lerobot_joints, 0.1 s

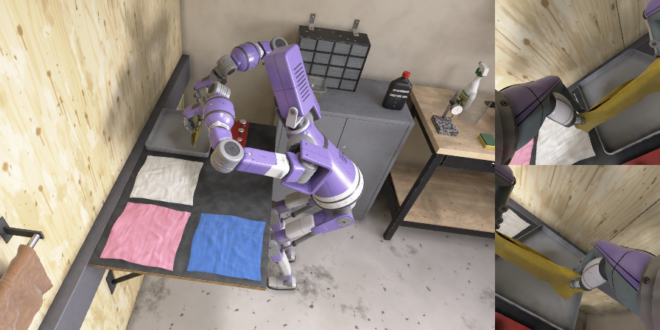R joints 0 132 51 111 95 -63 57, 539 -191 1058, 0 0 -100, 100 0 0, 0, tips 15 37 126, 23 51 126, 4 53 126, -13 47 121. L joints 142 23 -80 100 74 -96 75, 541 1 1057, 0 0 -100, -100 0 0, 0, tips 15 -35 126, 22 -50 125, 3 -51 127, -12 -47 122. Torso joints 312. Base. Camera 296 1171 1980, 0 -73 -69, -99 -8 9
{"right_j1.pos": 0.4, "right_j2.pos": 132.4, "right_j3.pos": 50.9, "right_j4.pos": 110.5, "right_j5.pos": 94.6, "right_j6.pos": -62.7, "right_j7.pos": 57.1, "right_grip.pos": 0, "right_thumb_x.pos": 15.2, "right_thumb_y.pos": 36.7, "right_thumb_z.pos": 125.9, "right_index_x.pos": 22.5, "right_index_y.pos": 50.9, "right_index_z.pos": 125.9, "right_middle_x.pos": 4.1, "right_middle_y.pos": 52.7, "right_middle_z.pos": 126.4, "right_ring_x.pos": -12.5, "right_ring_y.pos": 47.3, "right_ring_z.pos": 121.2, "left_j1.pos": 142.1, "left_j2.pos": 22.6, "left_j3.pos": -79.9, "left_j4.pos": 100.0, "left_j5.pos": 73.5, "left_j6.pos": -95.8, "left_j7.pos": 75.2, "left_grip.pos": 1, "left_thumb_x.pos": 14.9, "left_thumb_y.pos": -34.6, "left_thumb_z.pos": 126.0, "left_index_x.pos": 21.6, "left_index_y.pos": -49.6, "left_index_z.pos": 125.4, "left_middle_x.pos": 3.0, "left_middle_y.pos": -50.6, "left_middle_z.pos": 126.6, "left_ring_x.pos": -12.4, "left_ring_y.pos": -46.8, "left_ring_z.pos": 121.8, "t1.pos": 312.5, "forward.pos": 0.0, "left.pos": 0.0, "turn_left.pos": 0.0}

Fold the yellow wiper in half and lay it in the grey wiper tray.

{"right_j1.pos": 0.4, "right_j2.pos": 132.4, "right_j3.pos": 50.9, "right_j4.pos": 110.5, "right_j5.pos": 94.7, "right_j6.pos": -62.7, "right_j7.pos": 57.0, "right_grip.pos": 1, "right_thumb_x.pos": 16.7, "right_thumb_y.pos": 58.0, "right_thumb_z.pos": 118.2, "right_index_x.pos": 20.4, "right_index_y.pos": 40.3, "right_index_z.pos": 122.0, "right_middle_x.pos": 4.6, "right_middle_y.pos": 45.2, "right_middle_z.pos": 122.8, "right_ring_x.pos": -12.5, "right_ring_y.pos": 47.2, "right_ring_z.pos": 121.2, "left_j1.pos": 142.1, "left_j2.pos": 22.6, "left_j3.pos": -79.9, "left_j4.pos": 100.0, "left_j5.pos": 73.5, "left_j6.pos": -95.8, "left_j7.pos": 75.2, "left_grip.pos": 0, "left_thumb_x.pos": 16.8, "left_thumb_y.pos": -56.6, "left_thumb_z.pos": 118.9, "left_index_x.pos": 19.5, "left_index_y.pos": -39.2, "left_index_z.pos": 121.9, "left_middle_x.pos": 4.2, "left_middle_y.pos": -43.4, "left_middle_z.pos": 123.0, "left_ring_x.pos": -12.4, "left_ring_y.pos": -46.7, "left_ring_z.pos": 121.8, "t1.pos": 312.5, "forward.pos": 0.0, "left.pos": 0.0, "turn_left.pos": 0.0}
